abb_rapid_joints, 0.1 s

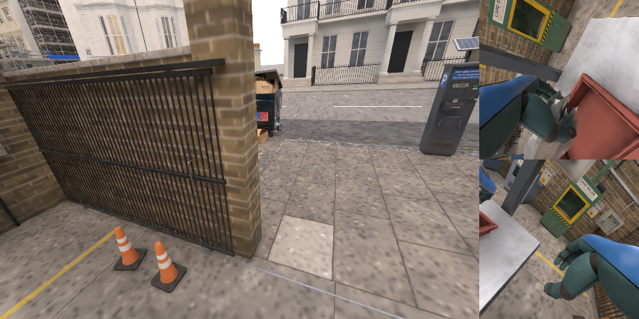R joints 124 83 -122 104 79 -39 53, 649 -303 198, 21 1 -98, 98 2 21, 38, tips 15 20 124, 21 74 125, 4 73 125. L joints 107 15 -102 50 79 -73 54, 727 -13 105, -1 38 -93, -100 -1 0, 51, tips 15 -13 124, 21 -77 125, 4 -82 125. Torso joints 463. Base. Camera -653 -676 1051, 41 -81 -43, -91 -42 -8
T_ROB_R: MoveAbsJ [123.9,83.4,-121.5,104.3,79.3,-39.2,52.7], vmax, fine, tool0;
T_ROB_R: g_MoveTo 38.4;
T_ROB_R: Set_thumb [14.9,19.9,124.1];
T_ROB_R: Set_index [21.2,73.5,125.1];
T_ROB_R: Set_middle [4.0,73.0,125.3];
T_ROB_L: MoveAbsJ [107.4,15.3,-102.1,50.2,79.1,-72.6,54.2], vmax, fine, tool0;
T_ROB_L: g_MoveTo 51.3;
T_ROB_L: Set_thumb [15.4,-13.4,124.2];
T_ROB_L: Set_index [20.6,-77.4,125.0];
T_ROB_L: Set_middle [4.3,-82.1,125.3];
Set_torso [462.9];
Set_base [0.0,0.0,0.0];

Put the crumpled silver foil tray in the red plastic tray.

T_ROB_R: MoveAbsJ [123.9,83.3,-121.4,104.2,79.7,-39.4,52.4], vmax, fine, tool0;
T_ROB_R: Set_thumb [15.0,19.8,124.0];
T_ROB_R: Set_index [21.3,73.8,125.0];
T_ROB_R: Set_middle [4.0,73.1,125.0];
T_ROB_L: MoveAbsJ [107.4,15.4,-102.1,50.4,79.1,-72.7,54.3], vmax, fine, tool0;
T_ROB_L: g_MoveTo 36.7;
T_ROB_L: Set_thumb [16.5,-29.5,122.1];
T_ROB_L: Set_index [20.2,-67.6,123.5];
T_ROB_L: Set_middle [4.0,-76.5,124.3];
Set_base [0.0,-0.1,0.0];
